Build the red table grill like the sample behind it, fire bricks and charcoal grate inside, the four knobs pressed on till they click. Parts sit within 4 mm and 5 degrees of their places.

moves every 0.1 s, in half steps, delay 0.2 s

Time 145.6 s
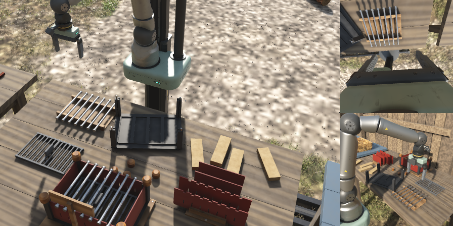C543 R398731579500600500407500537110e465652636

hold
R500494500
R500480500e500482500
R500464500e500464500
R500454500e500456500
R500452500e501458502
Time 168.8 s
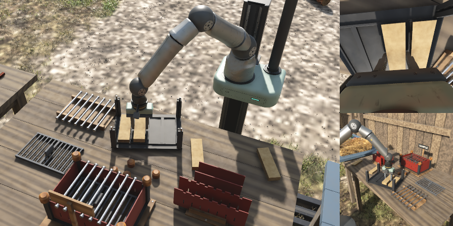C543 R476793529500600500400500499049e536671557

R500504500
hold
hold
R502504499500500500510
R502504499500500500506
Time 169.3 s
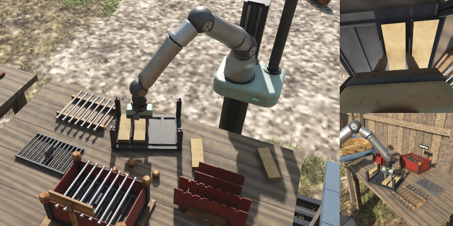C543 R476794529500600500400500499049e535672556

R500502500
hold
hold
hold
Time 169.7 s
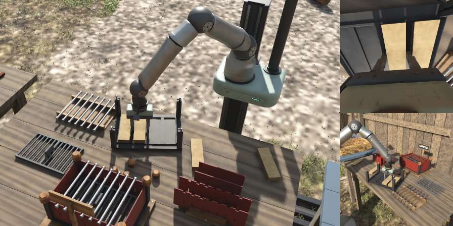C543 R477795529500600500400500499055e535673556

R500478500
R502454499
R506430498
R515418495
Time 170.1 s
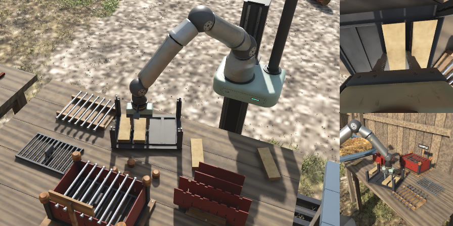C543 R476791529500600500400500499055e536671557

R534414489
R556420484500498500500
R574438476e568452510
R589456471500498500512e569460505
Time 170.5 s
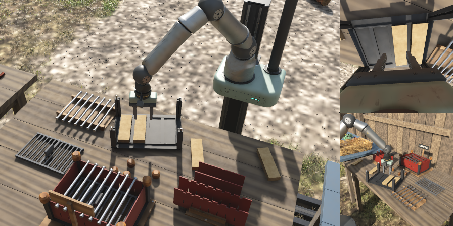C543 R482774527499600499400499499055e544662561

R597474469
R598484471501498497500
R599494468501498497500
R601502468500496500500
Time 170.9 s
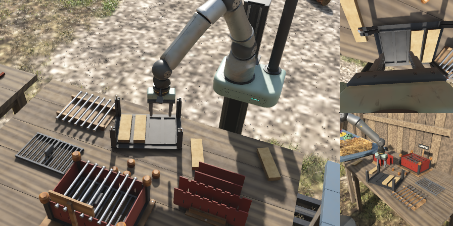C543 R502765521499600499400499498067e559652563

R601508468
R599512468
R599518468501498497500
R599518468
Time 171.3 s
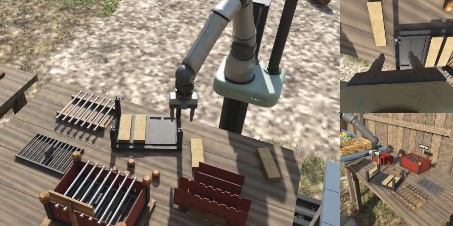C543 R524766514499600499400499496067e570648564

R597520469500498500500
R597522469500496500500
R597524469
R597526469
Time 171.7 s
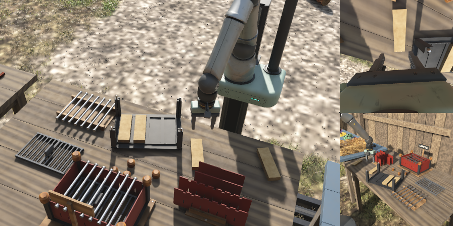C543 R545770507499600500400499494067e578647562

R597524469500498500500
R597524469
R600526470499498498500
R597526469
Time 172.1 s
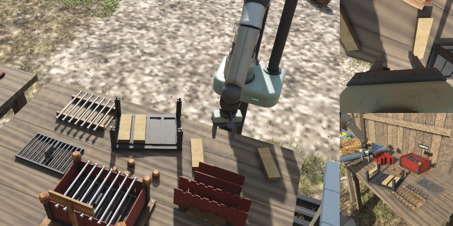C543 R567776500499600500400499492067e585648557

R597526469500496500500e549518470
R597526469e553520470
R597528469
R591528471499498498500
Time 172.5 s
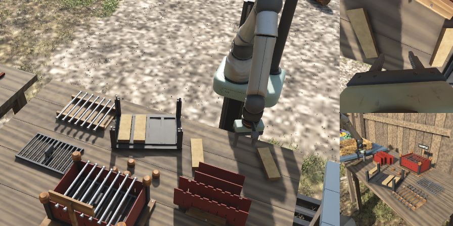C543 R589781493500600500400500490067e594652550

R582528474
R569524478498498501500
R548522485
R529518491
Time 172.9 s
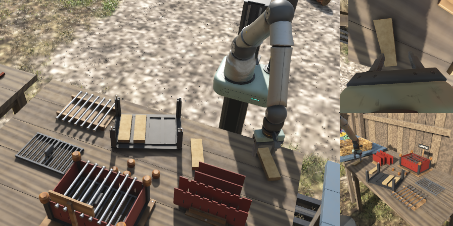C543 R608788487500600500401500489067e605657544

R513510496
hold
hold
hold
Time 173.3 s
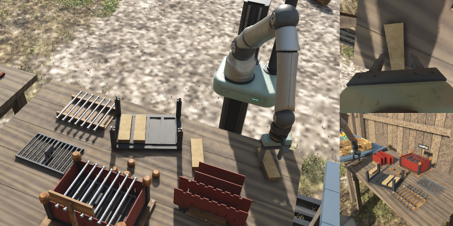C543 R613791485500600500401500489067e609660541

hold
R500512500
R499524498
R499530498501500497500
R500530500
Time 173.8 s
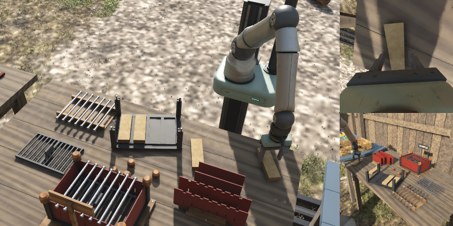C543 R613792486500600500401500489067e609661541

R500524500500500500500
R500516500
R500508500
hold
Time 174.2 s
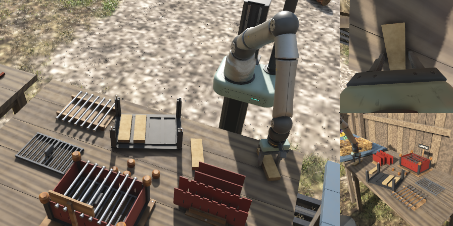C543 R613798485500600500401500489067e609665537

hold
R500500500500500500460
R500500500500500500460
R500500500500500500460
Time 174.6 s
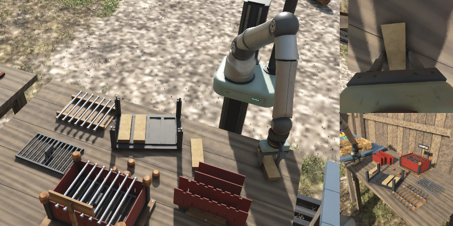C543 R613799485500600500401500489067e609665536

R500500500500500500490
R500500500500500500490
R500500500500500500490
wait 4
R498478501
R492454502
R470436512
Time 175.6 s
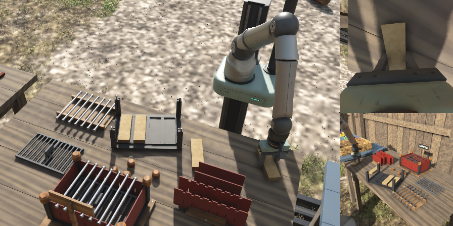C543 R613799485500600500401500489049e609665536

R443428520500502500500
R423434527
R414444532500502500500
R410454533500502500500
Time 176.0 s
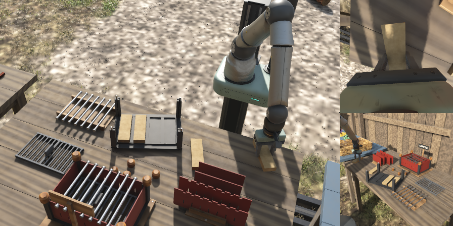C543 R605785488500600500401500489049e605657544

R408458534500504500500
R406464534
R404468533501502502500
R404468533501502502500
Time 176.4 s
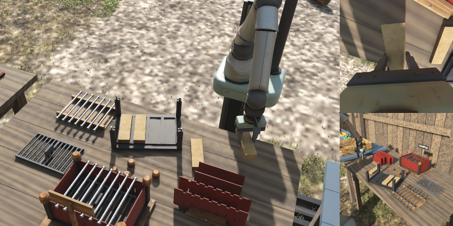C543 R585775496501600499400501491049e594649554

R404470535500504500500
R404472535
R402474536500502500500
R402474536501504502500e476496516
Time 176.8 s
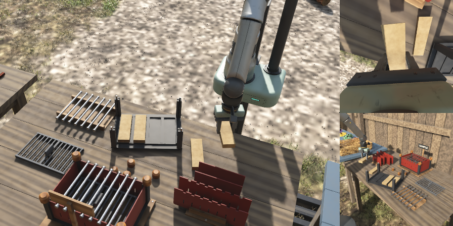C543 R563769503500600499400500493049e586645562

R402476536e476498512
R402480536500502500500e471502509
R400484536500502500500
R400488534500504500500
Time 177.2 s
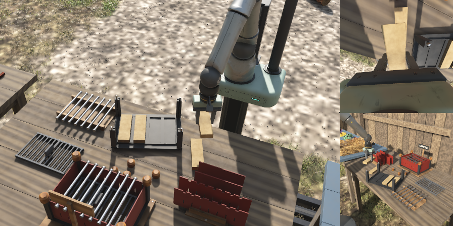C543 R542764511500600500400500495049e580644566

R400494534
R400502536501502502500
R403512538501504502500
R406526534
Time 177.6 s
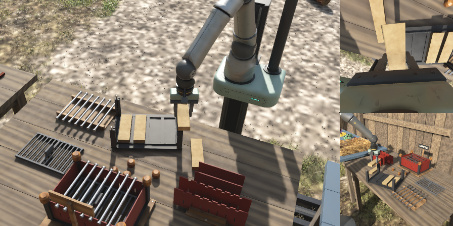C543 R519762519501600500400501497049e572646567

R411542531500502500500
R426560526
R445574520
R468574510501502502500
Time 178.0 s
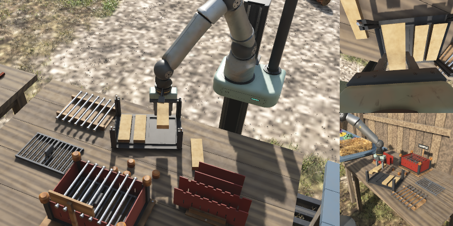C543 R499770526501600500400501499049e560651563

R485562505
R496544501
R500532500
R501522502
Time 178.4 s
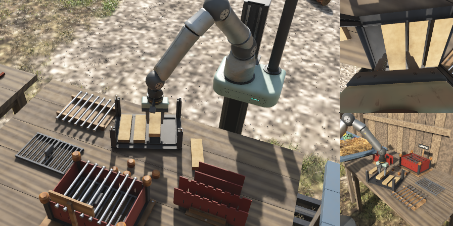C543 R493785529500600500400500500049e549660558

R501516502
R500508500
hold
hold
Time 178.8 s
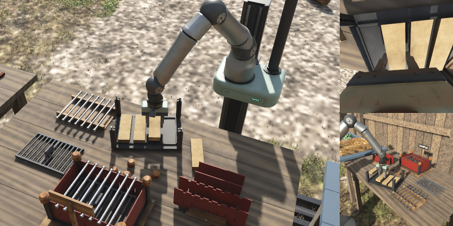C543 R493790529500600500400500500049e546663556

hold
R502504499
R502512499
R500514500
R500512500
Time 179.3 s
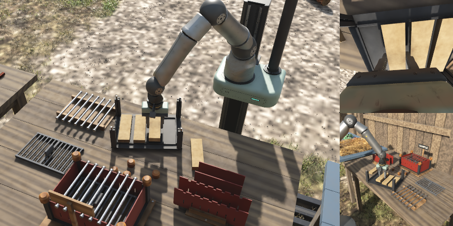C543 R493791529500600500400500500049e546664556

R500510500
R502510499
hold
hold
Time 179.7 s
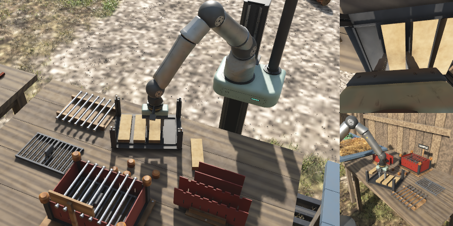C543 R493794529500600500400500500049e544665555

R500504500500500500510
R500504500500500500506
hold
hold
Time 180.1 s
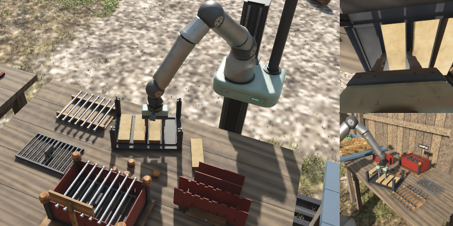C543 R493795529500600500400500500059e544666555

hold
hold
R500478500
R503454497
R515436489503500501500
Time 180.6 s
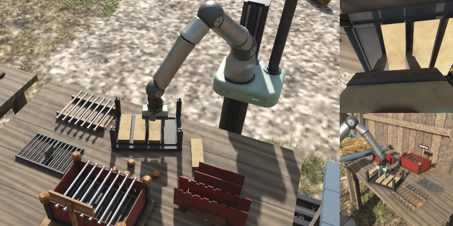C543 R493794529500600500400500500055e544666555

R531432479506500500512
R552434464508500499500
R569442455510500499500
R578448448513500500500e569480480
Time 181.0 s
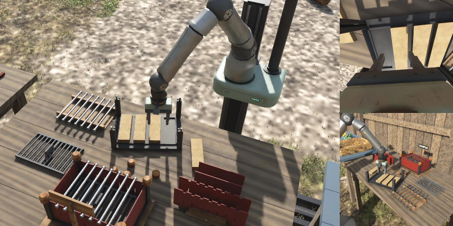C543 R498781525500600503400500500067e552659557

R579452445513500500500
R581454445513500500500
R580456447513500500500
R576458448512498498500
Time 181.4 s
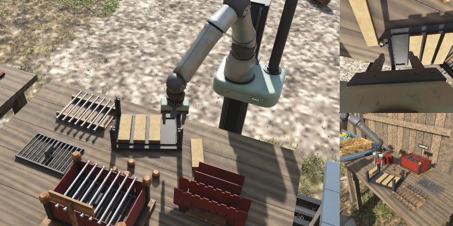C543 R515769514500599512400500500067e566654554

R572468450512500498500
R564502456510500499500
R554540464508500499500
R536574476506500500500
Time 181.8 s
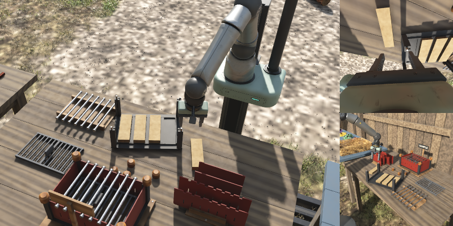C543 R531761502500598520400500500067e576653551

R522592483
R511592490
R505580496500500500500
R502558499
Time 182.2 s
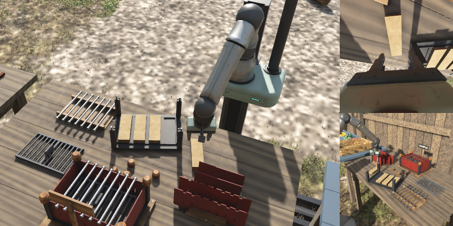C543 R539778497500597525400500500067e578661541

R502538499
R500520500
hold
hold
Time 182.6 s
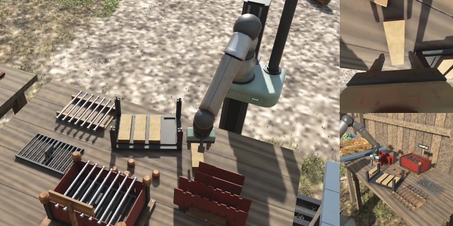C543 R539790497500597525400500500067e576667535

hold
hold
R500512500
R501524502e502514487
R499530503
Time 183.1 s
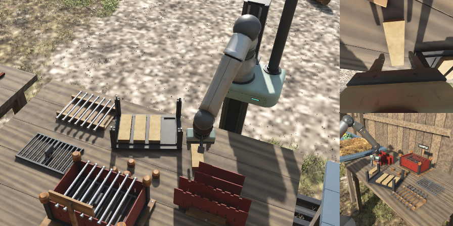C543 R539790497500597524400500500067e575668534

R500530500
R500524500
R500518500
hold
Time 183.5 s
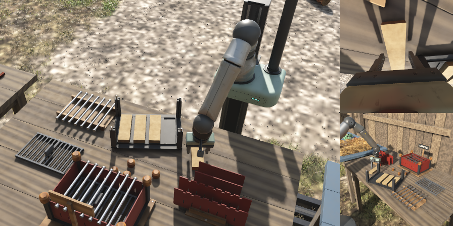C543 R539797497500597525400500500067e575671531

hold
R500500500500500500460
R500500500500500500460
R500500500500500500460
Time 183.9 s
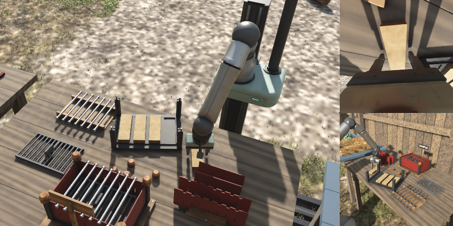C543 R539798497500597525400500500067e575673531

R500500500500500500490
R500500500500500500490
R500500500500500500490
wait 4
R500480500
R500454500
R499426503
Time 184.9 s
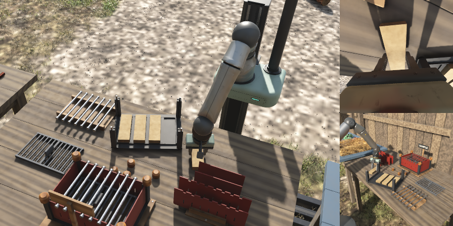C543 R539798498500597525400500500049e575673531

R494410506
R487400513
R481402521
R471408533
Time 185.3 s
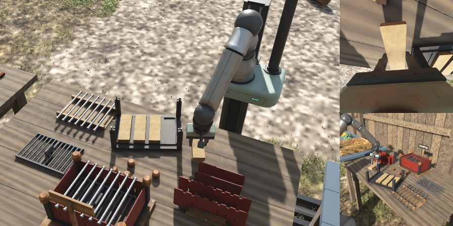C543 R538781498500597524400500499049e577664537

R459420543
R447440557
R438462568
R433482572
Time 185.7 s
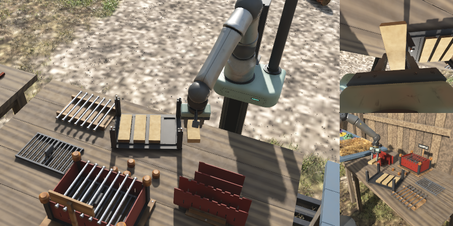C543 R531763506500597524400500499049e577654549

R433496572
R438510568
R447520557e477506501
R465534536
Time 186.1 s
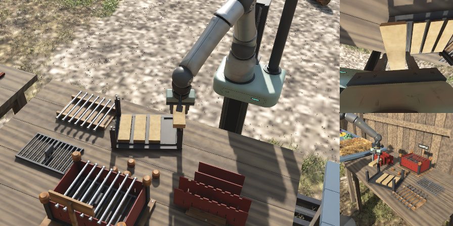C543 R516760522500597524400500500049e572650557

R485550518
R496568506
R498580501
R500574500
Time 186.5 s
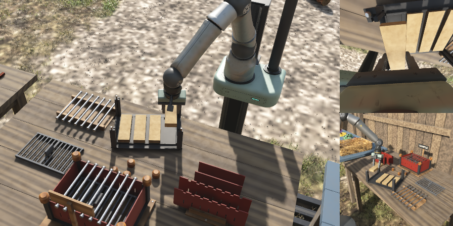C543 R510769529500597524400500500049e567653555

R502560499
R502542499
R500528500
R500518500
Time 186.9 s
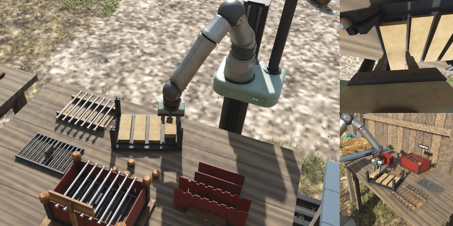C543 R510785529500597525400500500049e562660548

R500514500
hold
hold
hold
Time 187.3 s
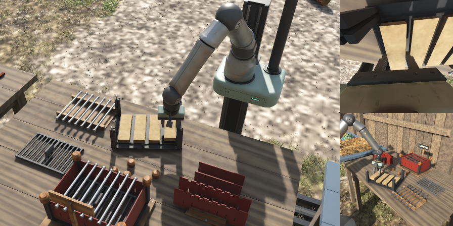C543 R510789529500597525400500500049e560663546

hold
R500506500500498500500
R500514500
R500516500
R500514500
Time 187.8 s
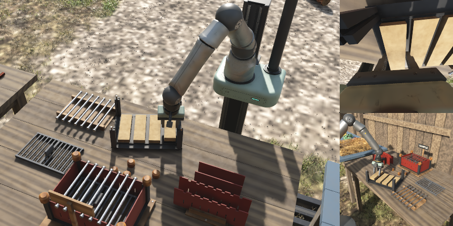C543 R510790529499597524400500499049e559663545

R500512500
R500508500
hold
R500502500
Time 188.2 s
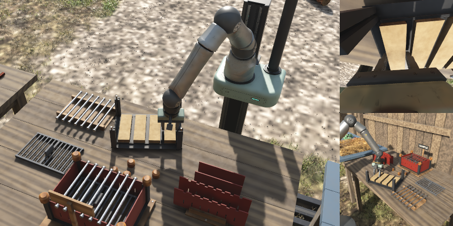C543 R510793529499597524400500499049e558665544

hold
hold
R500504500500500500510
R500504500500500500506
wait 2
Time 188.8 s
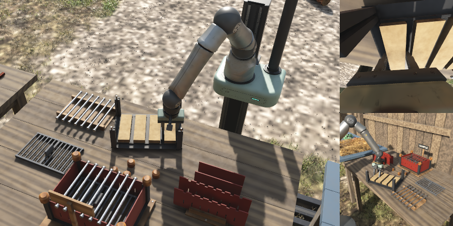C543 R510794529499597525400500499054e558666544

hold
hold
R500478500
R500454500
R503432495499498498500
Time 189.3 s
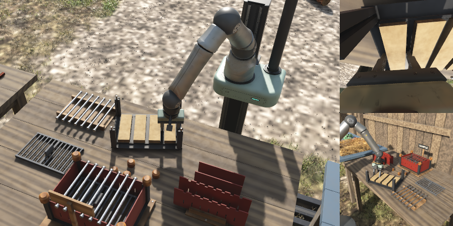C543 R510794529499597525400500499055e558666544

R508418487499494498500
R520412470497486497500
R531418454496478495472
R542436440496472493500
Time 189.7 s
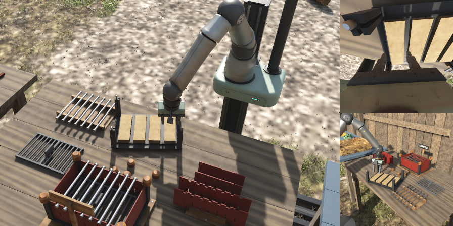C543 R510780528500597524400500497055e562658550

R547454430494468494500e530488507
R550470427492466494500e525496498
R550482427493466492500
R550492427493466492500
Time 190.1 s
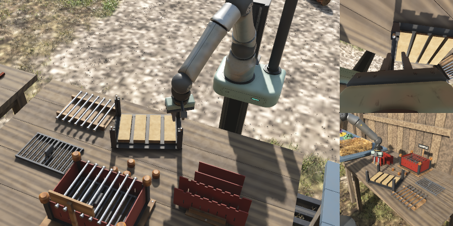C543 R519766515499598520403504477027e570653555

R550498427492466494500
R552502427492466496500
R549504425492466496500
R549506425492466496500
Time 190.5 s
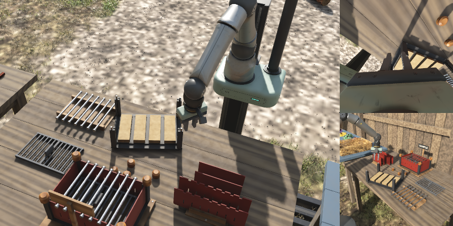C543 R530763499500599514413507452027e572653552

R550506427492466496500
R550506427492466496500
R550508427492466496500
R550508427491466499500
